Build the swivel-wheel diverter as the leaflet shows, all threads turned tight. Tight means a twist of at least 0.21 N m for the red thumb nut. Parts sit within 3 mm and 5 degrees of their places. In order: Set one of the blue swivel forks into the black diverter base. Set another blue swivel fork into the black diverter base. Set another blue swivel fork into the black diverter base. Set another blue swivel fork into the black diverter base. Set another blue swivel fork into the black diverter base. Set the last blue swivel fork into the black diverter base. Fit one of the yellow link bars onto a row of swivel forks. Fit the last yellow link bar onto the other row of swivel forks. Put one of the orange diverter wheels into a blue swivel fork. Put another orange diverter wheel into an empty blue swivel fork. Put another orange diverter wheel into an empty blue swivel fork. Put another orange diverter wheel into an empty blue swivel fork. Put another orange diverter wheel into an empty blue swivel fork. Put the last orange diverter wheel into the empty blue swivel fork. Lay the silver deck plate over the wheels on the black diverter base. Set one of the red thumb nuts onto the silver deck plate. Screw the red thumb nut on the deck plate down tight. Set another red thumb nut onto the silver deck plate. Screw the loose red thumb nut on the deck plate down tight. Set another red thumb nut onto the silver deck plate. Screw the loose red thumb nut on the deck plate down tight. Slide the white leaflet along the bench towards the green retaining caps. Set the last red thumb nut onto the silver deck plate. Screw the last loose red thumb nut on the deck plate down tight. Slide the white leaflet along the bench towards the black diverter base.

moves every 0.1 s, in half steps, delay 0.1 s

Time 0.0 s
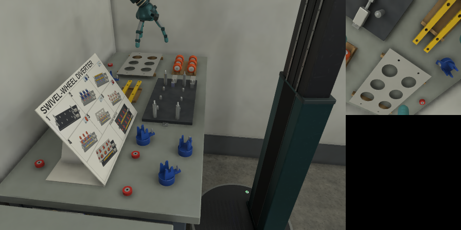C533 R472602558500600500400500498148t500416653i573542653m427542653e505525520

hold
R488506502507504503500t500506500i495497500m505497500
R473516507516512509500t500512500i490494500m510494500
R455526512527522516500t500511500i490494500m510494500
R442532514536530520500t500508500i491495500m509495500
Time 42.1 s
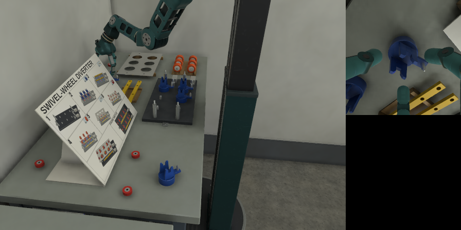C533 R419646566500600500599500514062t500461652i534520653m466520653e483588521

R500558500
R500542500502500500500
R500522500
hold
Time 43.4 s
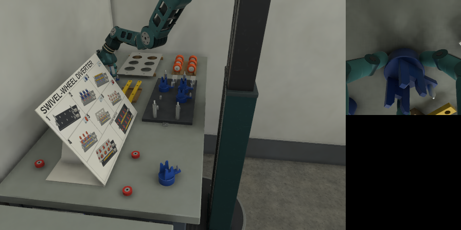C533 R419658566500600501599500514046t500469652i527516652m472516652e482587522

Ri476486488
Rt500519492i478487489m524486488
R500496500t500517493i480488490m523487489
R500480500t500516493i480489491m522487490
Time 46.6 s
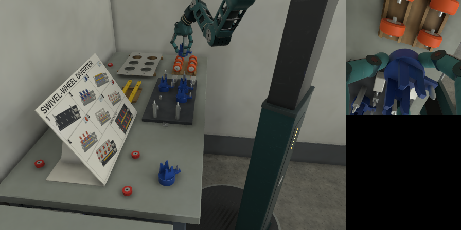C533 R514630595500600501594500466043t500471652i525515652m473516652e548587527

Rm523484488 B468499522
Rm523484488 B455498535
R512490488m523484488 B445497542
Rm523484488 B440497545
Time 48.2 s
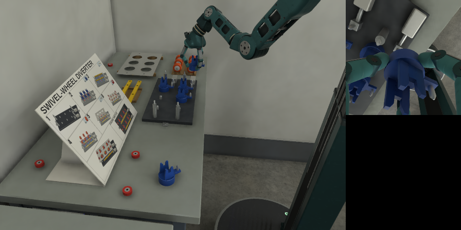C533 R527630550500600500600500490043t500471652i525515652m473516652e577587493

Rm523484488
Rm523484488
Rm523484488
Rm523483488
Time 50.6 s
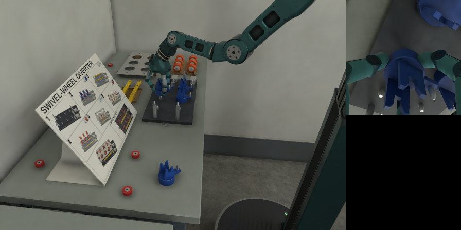C533 R487647518500600500599500487043t500471652i525515652m473516652e560585479

R500522500499500504500m524481487
R500524502m524481487
R500522500m524481487
R498522500m524481487
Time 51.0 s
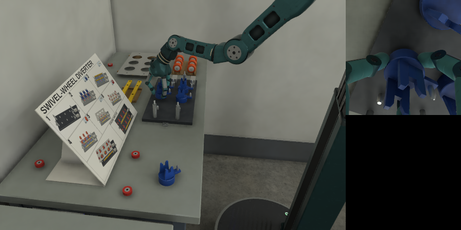C533 R487651518498600500599501487043t500471652i525515652m473516652e560586479

R500520500m524481487
R500510500m524481486
Rm524481486
Rm525481486
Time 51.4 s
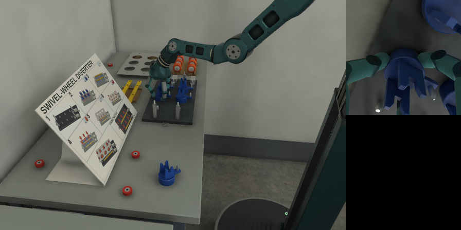C533 R487654518498600500599502487043t500471652i525515651m473516651e559585479

Rt500520492m525481486
R500502500m525481486
Rt500518493i479488490m523483488
Rt500508497i490494496m511492496
Rt500499500i500500501m500500501
Rt500499500i501500500m499500500
Rt500499500i501501500m499501500
Rt500499500i501501500m499501500
Rt500497500i503502500m497502500
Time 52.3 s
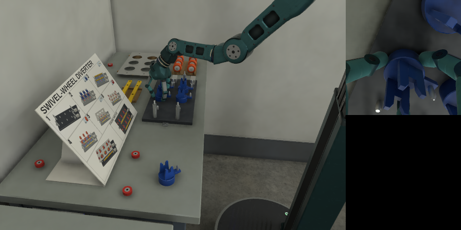C533 R487654518498600500599502487048t500469652i527516652m471517652e559585479

Rt500492500i506504500m494503500
Rm495503500
Rm498501500
hold
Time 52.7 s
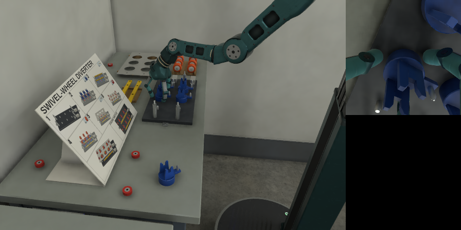C533 R487655518498600500599501487061t500461652i533519652m466520652e559585479

R500484500
R500462500
R499434496
R500414488
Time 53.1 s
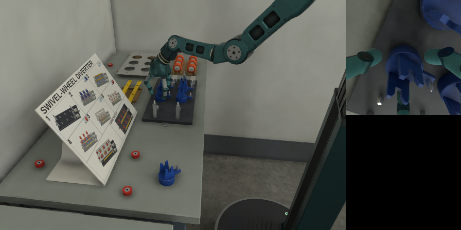C533 R487649518498600500599502487062t500460652i534519652m466520652e560586479

R499424460500496500500
R499452425500490500500
R499480399500484498500
R499496389500482498500
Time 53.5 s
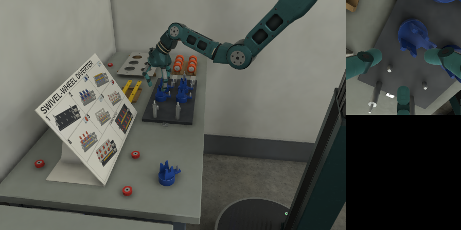C533 R487636507498600500600502491062t500460652i534519652m466520652e562589474

R499504389500480498500
R501506388500480498500
R501504390500478500500
R503504390498478500500
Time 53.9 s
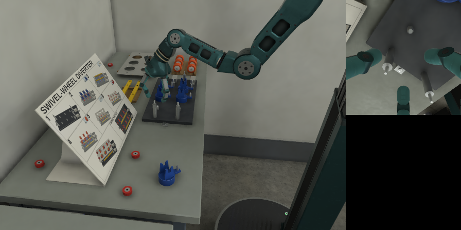C533 R487636483499600501600501506062t500460652i534519652m466520652e566593464

R505504389498476498500
R507506389500476498500
R507504389500476500500
R512506390498476500500
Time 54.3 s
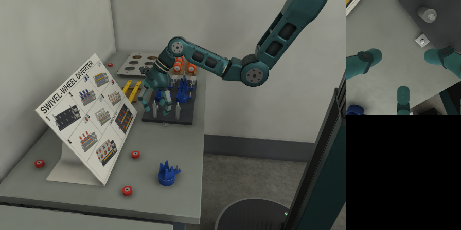C533 R488637460499600501597501523062t500460652i534519652m466520652e569596456

R514504390498474500500
R514504392500476500500
R514504392500476498500
R516506392498476498500
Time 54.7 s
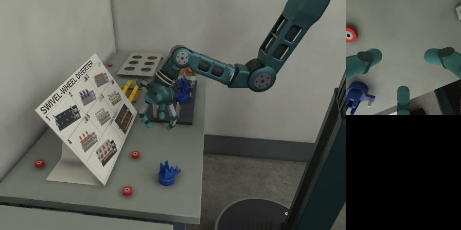C533 R491638437499600501592501540062t500460652i534519652m466520652e571597449

R518504389498478500500
R518504389500480500500
R518504393500482500500
R519504397498484498500
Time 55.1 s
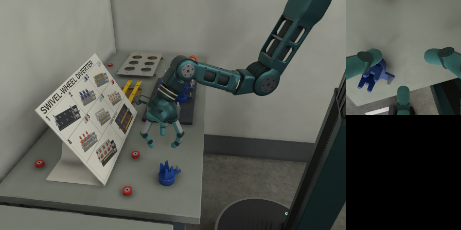C533 R494639414499600501584500554062t500460652i534519652m466520652e571596442

R516504414498488500500
R511502435498492500500
R506502462498494500500
hold
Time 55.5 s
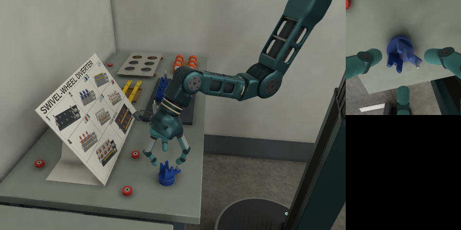C533 R498640397500600500579500561062t500460652i534519652m466520652e571595436

R500500500
hold
hold
hold
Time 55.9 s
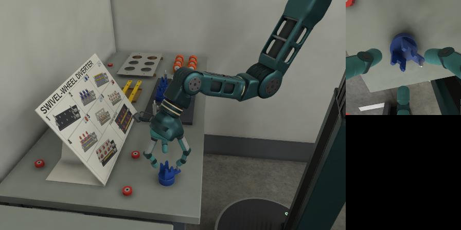C533 R498640396500600500579501562062t500460652i534519652m466520652e570595435

R500524500
R500548502
R500566502502500498500
R498570502
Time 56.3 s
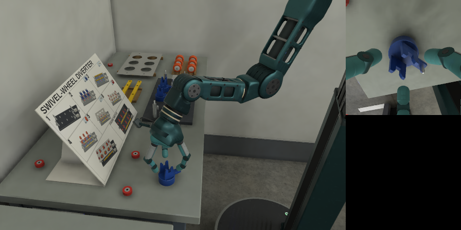C533 R498646396500600500579500561062t500460652i534519652m466520652e571595435

R500558500
R500540500
R500520500
hold
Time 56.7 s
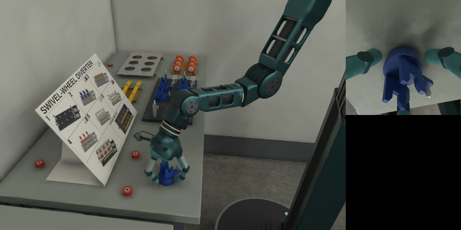C533 R498658396501600501579499562062t500460652i534519652m466520652e571595435

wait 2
Rt500502500i498499500m502499500
Rt500508500i493496500m507496500
Rt500501500i498499500m502499500
Rt500508498i489494497m511494497
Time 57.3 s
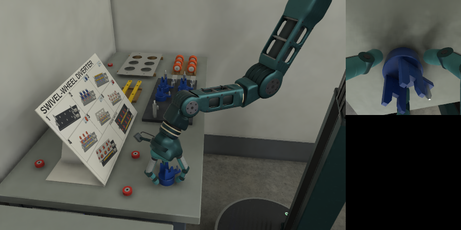C533 R497658397500600500579499561056t500463652i531518652m468518652e571595435

Rt500503500i497499500m503498500
Rt500503501i497498501m503498501
Rt500505499i493496498m508496498
Rt500513495i482489492m519489492
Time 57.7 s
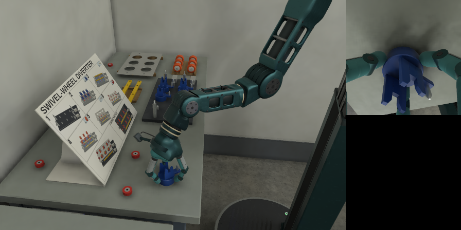C533 R497658397500600500579499562048t500467652i528516652m472516652e571595435

Rt500520491i474485486m526485486
Rt500519492
R500494500i476486488
R500476500
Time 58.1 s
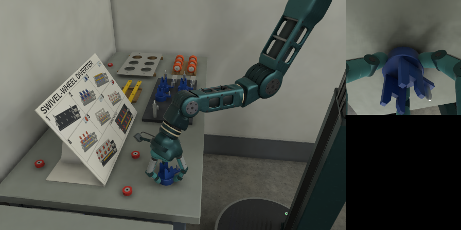C533 R498658397500600500579499562043t500469651i526515651m474515651e571595435

R501454506500502500500
R503438530500506500500
R508432558500512500500
R511446585500516500500
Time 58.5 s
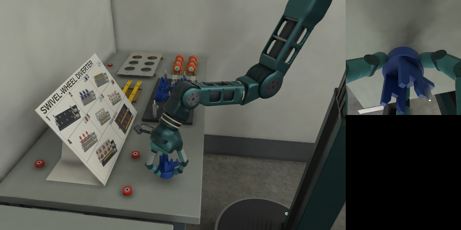C533 R498650399500600500580500560043t500469651i526515651m474515651e572596436

R511466602500518500500
R513478609500520500500
R511478612500520500500
R513478611502522498500
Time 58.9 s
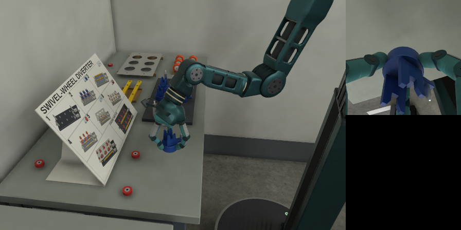C533 R500641419500600500587501549043t500469651i526515651m474515651e578599444

R513478609502522498500
R513478609502522500500
R513480609502522500500
R513478609502522500500
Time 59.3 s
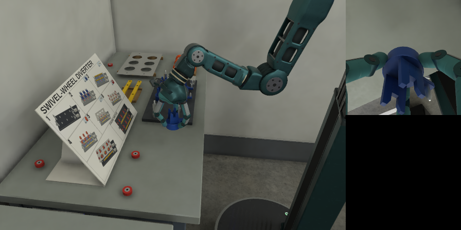C533 R503636442500600500594500535043t500469651i526515651m474515651e582600450

R511478610502522500500
R511478610500522500500
R511480610500520500500
R513488609502520500500
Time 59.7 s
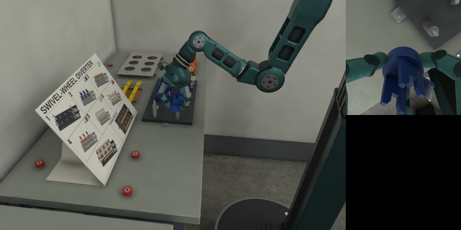C533 R506632466500600499598500519043t500469651i526515651m474515651e582600455

R512502605502520500500
R509534590502518500500
R508566568502514500500
R507576539502510500500
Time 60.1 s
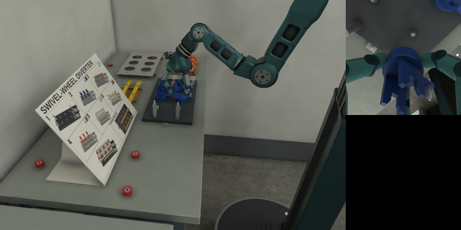C533 R508633487500600500600500505043t500469651i526515651m474515651e581599461

R503564516502508500500
R500538502
R500514498
hold
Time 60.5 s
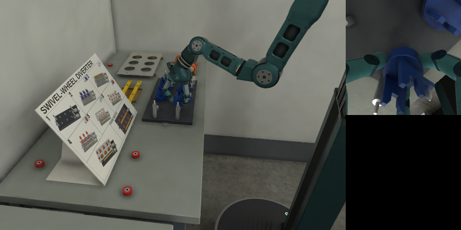C533 R509646493500600500600500499043t500469651i526515651m474515651e583600461

hold
R502512498498500502500
R503524495494498503500
R504528497
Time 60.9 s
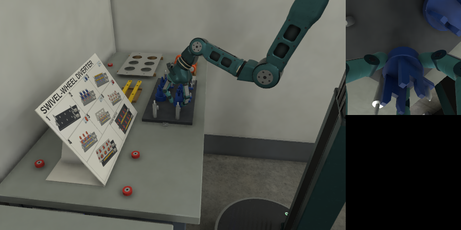C533 R509647493499600500600501499043t500469651i526515651m474515651e584600461

R500524500m524487488
R500524500
R502524500
R502514500
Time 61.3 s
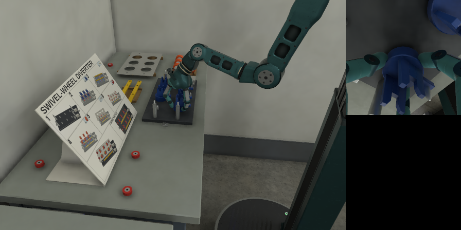C533 R509652492499600498600501500043t500469651i526515651m474515651e584600461

hold
hold
R500502500t500509497i487493495m513493495
Rt500501500i499500500m501500500
Rt500499500i501500500m499500500
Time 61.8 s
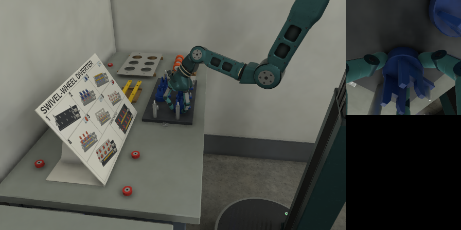C533 R509654492499600498600501500044t500469651i526515651m474515651e585600461

Rt500499500i501501500m499501500
Rt500498500i501501500m499501500
Rt500498500i502501500m498501500
Rt500494500i505503500m495503500
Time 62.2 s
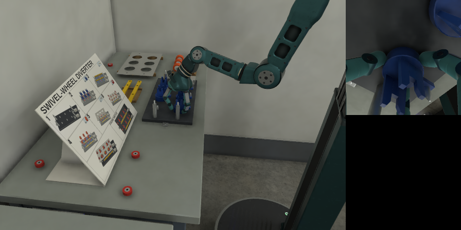C533 R509655492499600498600501500049t500466652i528516651m472516652e585600461

Rt500495501i505503501m495503501
Rt500497501
Ri502501501
R500488500m499501500
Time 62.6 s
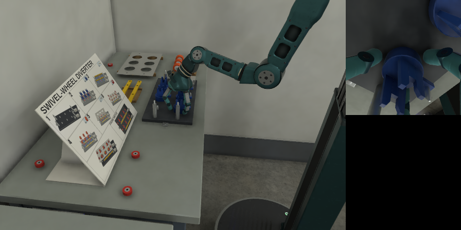C533 R509654492499600498600501500060t500461652i533519652m467519653e585600461

R500468500i501501500
R500442500
R500416500502500500500
R500412500
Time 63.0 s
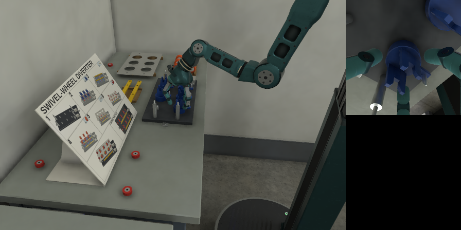C533 R509646492499600498600501500061t500461653i534520652m466519653e584600461

R500422498502500498500
R500448500501500496500
R498476500
hold
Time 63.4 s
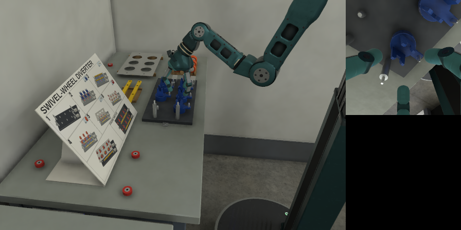C533 R509632492500600500600500500061t500461653i534520652m466519653e581599463

R500500500500500500500
hold
hold
B503500500
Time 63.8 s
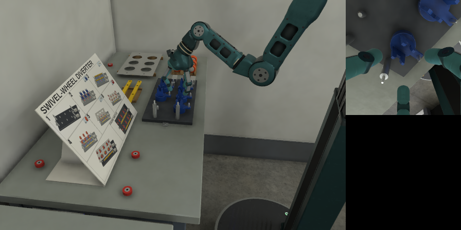C533 R509631492500600500600500500061t500461653i534520652m466519653e580599463

B510500500
B521500500
B533500500
B544500500
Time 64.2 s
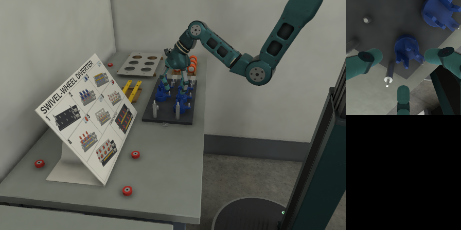C533 R505631494500600500600500500061t500461653i534520652m466519653e576599464

B553500500
B560500500
B565500500
B568500500
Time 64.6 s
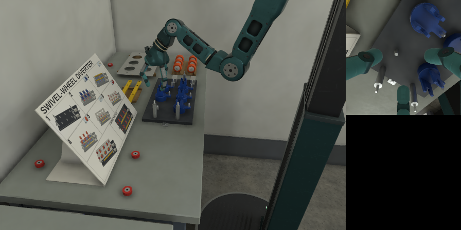C533 R482632503500600500600500500061t500461653i534520652m466519653e557599472

B568500500
B567500500
B563500500
B558500500
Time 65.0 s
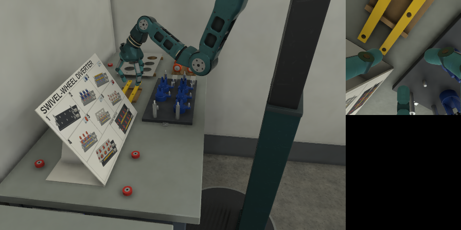C533 R455632514500600500600500500061t500461653i534520652m466519653e530599483

B551500500
B542500500
B532500500
B521500500
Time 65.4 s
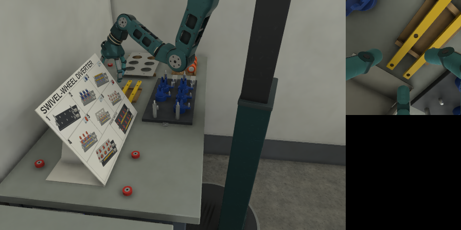C533 R436632521501600500600499500061t500461653i534520652m466519653e510599491

B510500500
hold
hold
hold
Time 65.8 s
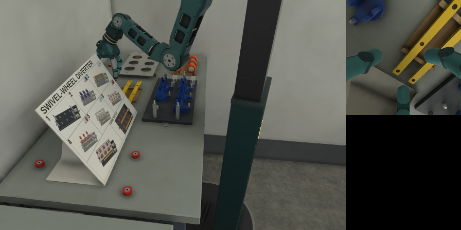C533 R433632523500600500600500500061t500461653i534520652m466519653e504599493

hold
hold
R481508507500498500500
R464514512500494500500
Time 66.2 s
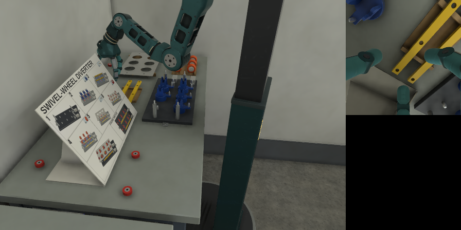C533 R433632523500600500600500500061t500461653i534520652m466519653e504599493

R445518520500490500500
R431524524500488500500
R427526527500486500500
R431524526500486502500
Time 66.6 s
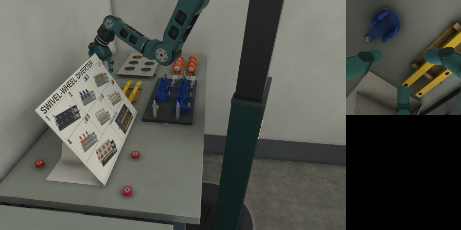C533 R421636527501600500600499507061t500461653i534520652m466519653e496595498

R445518520500490502500
R464512512500494502500
R483506507
hold
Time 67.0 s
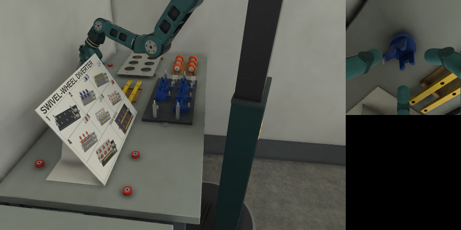C533 R410640531500600500599500514061t500461653i534520652m466519653e486589502

R500500500
hold
R500504500
R500524500
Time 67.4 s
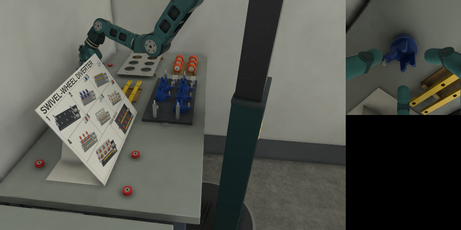C533 R410640531500600500599500514061t500461653i534520652m466519653e486589503

R500546500
R502566500
R502570500
R500558500
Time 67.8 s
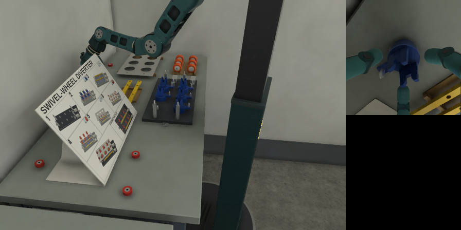C533 R410651531500600500599500514061t500461653i534520652m466519653e486589503

R500540500
R500520500
R500506500
hold
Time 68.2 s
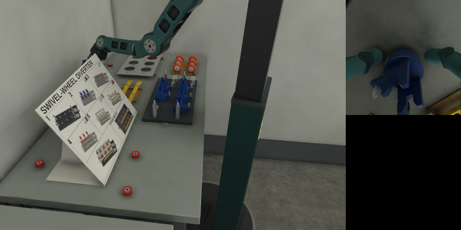C533 R410658531500600500599500514061t500461653i534520652m466519653e485588503

hold
Rt500503500i498499500m502499500
Rt500505500i496497500m504497500
Rt500505500
Rt500505500i496498500m504497500
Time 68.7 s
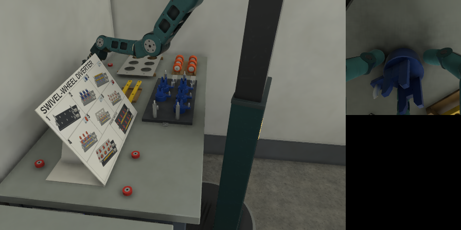C533 R410658531500600500599500514055t500465653i531518652m469518652e485588503

Rt500505500i496498500m504497500
Rt500504500i496498500m504498500
Rt500504498i494497498m506497498
Rt500512495i484491493m516491493
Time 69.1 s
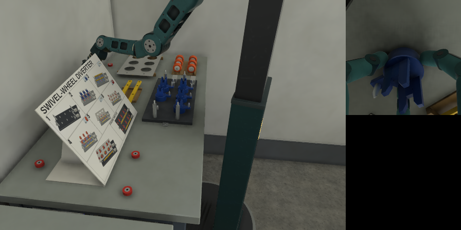C533 R410658531500600500599500514047t500469653i528516653m472516653e485588503

Rt500520492i475486488m525486488
Rt500520492i474485487m526485487
R500496500
R502478500500502500500
R508458501
